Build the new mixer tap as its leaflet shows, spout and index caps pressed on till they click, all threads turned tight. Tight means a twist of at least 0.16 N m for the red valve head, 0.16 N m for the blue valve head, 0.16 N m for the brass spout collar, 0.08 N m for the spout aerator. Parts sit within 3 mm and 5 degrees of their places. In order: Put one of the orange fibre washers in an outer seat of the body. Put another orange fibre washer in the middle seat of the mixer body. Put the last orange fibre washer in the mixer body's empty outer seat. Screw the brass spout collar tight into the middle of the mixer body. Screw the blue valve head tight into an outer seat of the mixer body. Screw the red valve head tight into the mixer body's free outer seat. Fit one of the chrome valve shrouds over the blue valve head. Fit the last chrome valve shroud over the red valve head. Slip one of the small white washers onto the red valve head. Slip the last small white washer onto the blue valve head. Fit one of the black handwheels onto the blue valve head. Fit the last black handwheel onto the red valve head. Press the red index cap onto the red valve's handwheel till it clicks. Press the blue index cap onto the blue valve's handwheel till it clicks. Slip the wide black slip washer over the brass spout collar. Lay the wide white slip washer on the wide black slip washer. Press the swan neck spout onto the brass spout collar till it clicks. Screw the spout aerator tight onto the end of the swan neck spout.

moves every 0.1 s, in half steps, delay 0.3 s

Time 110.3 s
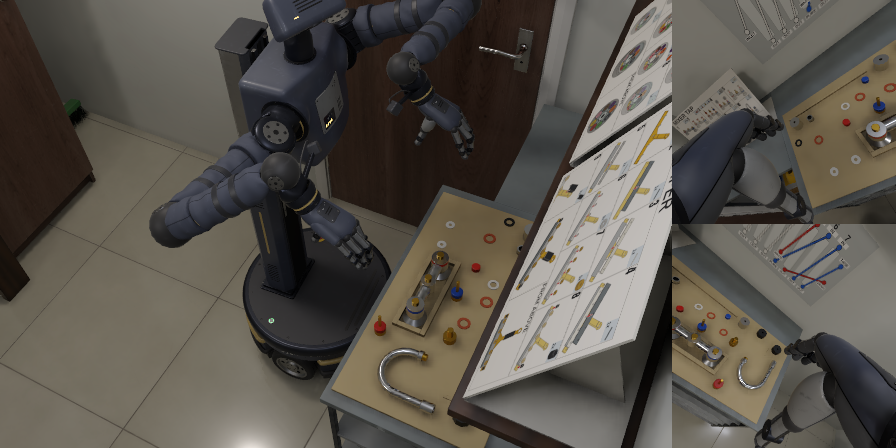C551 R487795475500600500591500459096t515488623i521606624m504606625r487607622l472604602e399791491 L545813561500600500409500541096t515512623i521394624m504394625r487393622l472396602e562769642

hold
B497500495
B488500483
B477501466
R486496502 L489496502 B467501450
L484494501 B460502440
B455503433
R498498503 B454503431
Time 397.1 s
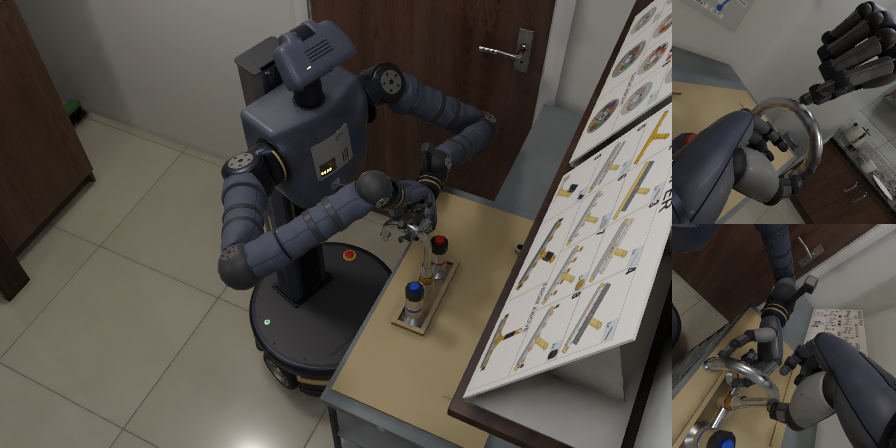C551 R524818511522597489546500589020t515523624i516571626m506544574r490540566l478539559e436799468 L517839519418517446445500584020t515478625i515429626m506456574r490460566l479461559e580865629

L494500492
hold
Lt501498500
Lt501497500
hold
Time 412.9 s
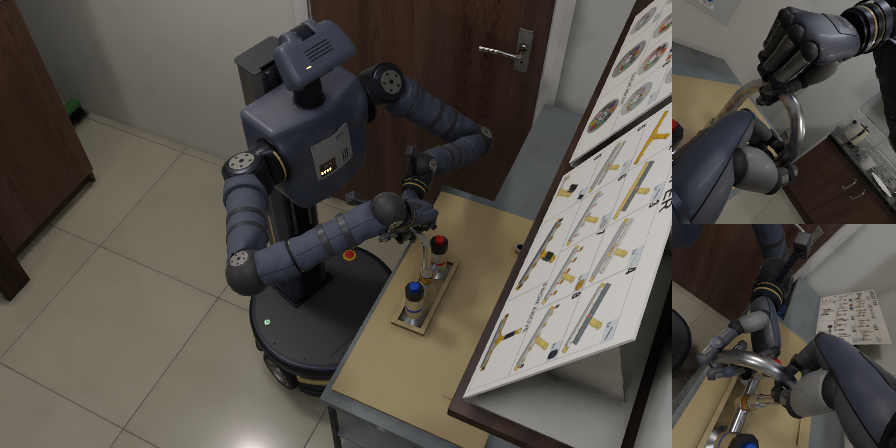C551 R526831509509599495553500585000t516538623i517552625m506545562r490543556l478542551e439803468 L508840518418518446445500583000t515465625i516444627m506456574r490460566l479461559e576870621

Rt499491501m500499508r500498507l500499504 Lt503478491i504519491m500500497l501500497
R500500500m500500503r500499504 Lm500500497r500500497
Ri500502500m500500503l501499503 Lt502480492i502516493m500500497r500500497l501499498
R499494501m500500504r500500502 Lm500500497l500500498
R499486501m500500505r500500502l501499503 Lt502483494i502512495m500500497r500500497l500500498
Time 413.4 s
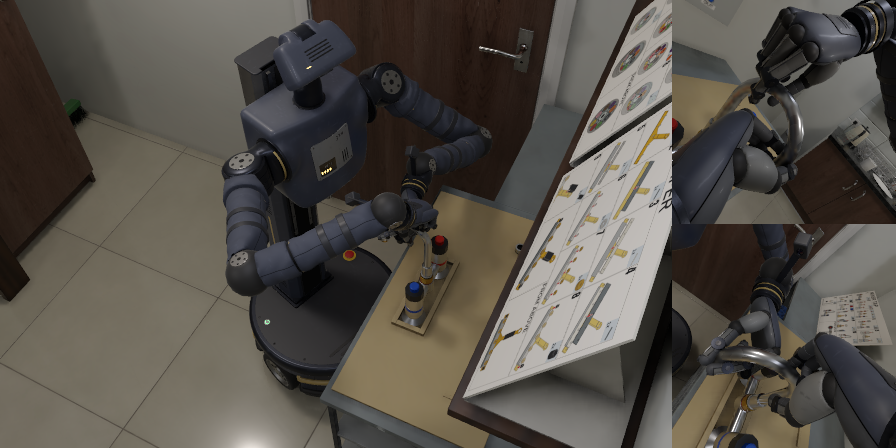C551 R526831509509599495552500585014t515527624i515567625m506544568r490541561l478540555e439803468 L508839518418518446445500583000t515462624i517450624m506456571r490460563l479461557e576870621

R499480501r500500502e497484503 Lt502486495i502510496m500500497l500500498
R496478502t500503500i500496500m500500503r500499503l500500502 Lt502484494i502513495m500500497r500499497l500499498
R490472505498496493500t500506499i500496499m500500501r500499501l500500501 L499498499t502483494m500500497l500499498
R485468508493492486500t500503500i500497500r500500501 L498498496i502513495m500500497r500499498l500499498
R482466511490492484500t500506499i500495499 L497500495t502484494m500499498r500499498
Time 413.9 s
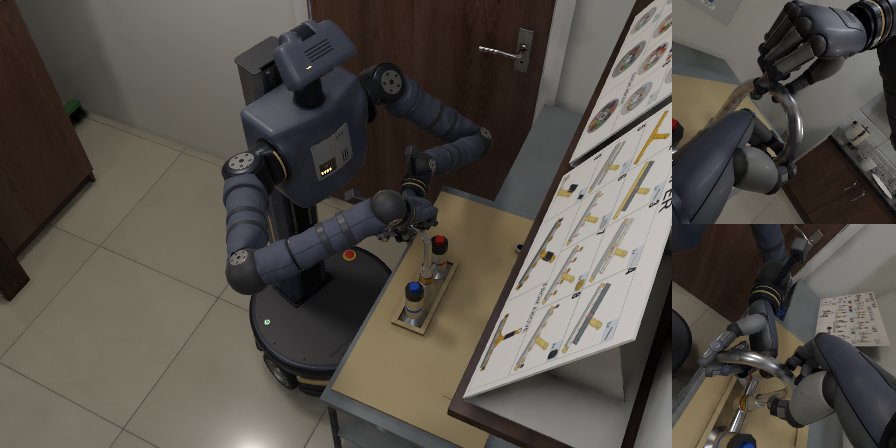C551 R526828509509599495552500585016t515525624i515569625m506544573r490541564l479539559e439801468 L508839518418518446445500583000t515462624i517449625m506456567r490460559l479460554e576870621

R482468511489492485500t501511497i502489497m500500497r500501498l500501498 L496500496
R489480506t502519494i503482494r500500497l501500497 L499500499t502482493i502516493m500499499r500499499l500499499
R496492502500498497500t499496501i499503501m500500501r500500501l500500501 Lt502480492i502518492r499498499
Rt499490503r500500502l500500502
R500502500500500500500l500500502
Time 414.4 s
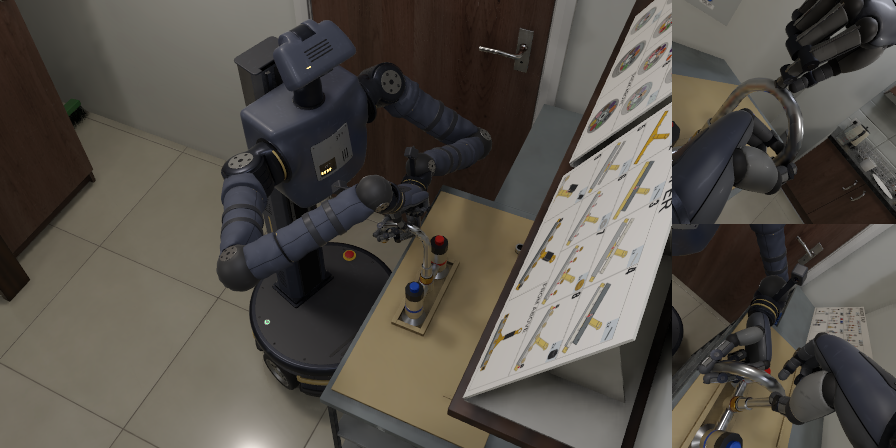C551 R522819511521597489546500589000t516536623i516559623m507544573r490541565l479539559e435799468 L507839517418518446445500583000t516462624i517448625m507455563r490459556l478459551e575871619

Rr500500501
hold
hold
L499498501
Lt502481493
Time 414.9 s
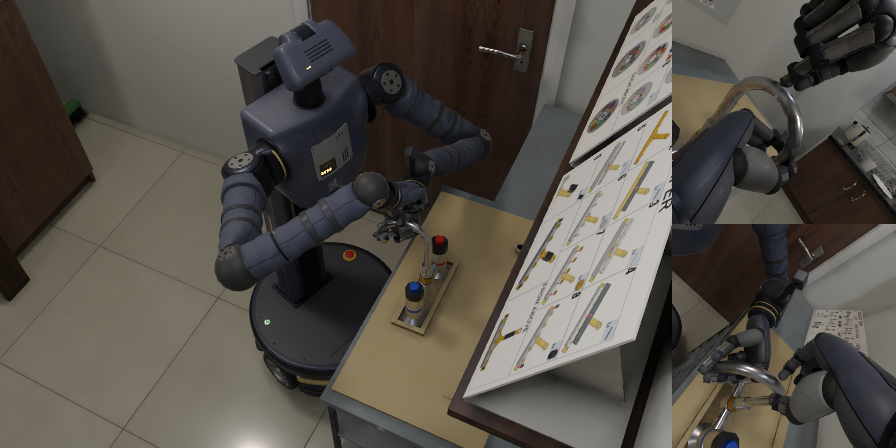C551 R522819512522597489546500589010t515529625i515564625m507544574r490540566l479539560e434799468 L507839517418518446445499583000t517461624i521449625m507455563r490457556l478458551e575871619

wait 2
R502496507t500506500i501496500
R504494511
R505496510499500499500t500506500i501496500
R503498508t500506500i500496500 Lt503481492i499517492
R500500506t500505500i500496500
Rt500505499i500496500
